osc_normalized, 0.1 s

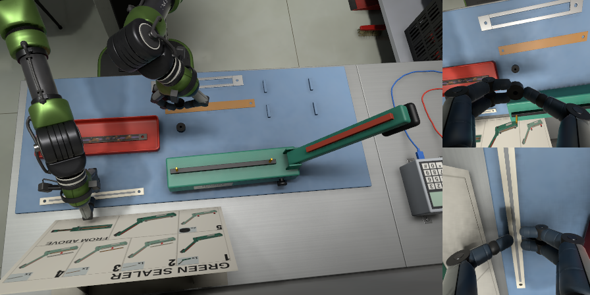R 690 -64 872, 0 0 -100, -100 -2 0, 9, tips 0 -13 128, 12 13 131, -12 13 131. L 513 176 1008, -1 -1 -100, 23 97 -1, 16, tips 0 18 129, 12 -16 130, -12 -15 130. Base. Camera 872 194 1756, -31 9 -95, 9 99 6

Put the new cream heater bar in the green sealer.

[0.000, 0.000, 0.036, 0.000, 0.000, 0.000, 1.00, 0.000, 0.000, 0.000, 0.000, -0.010, 0.003, 0.000, -0.010, 0.003, 0.000, 0.000, 0.000, 0.000, 0.000, 0.000, 0.99, 0.000, 0.000, 0.000, 0.000, 0.000, 0.000, 0.000, 0.000, 0.000, 0.000, 0.000, 0.000]
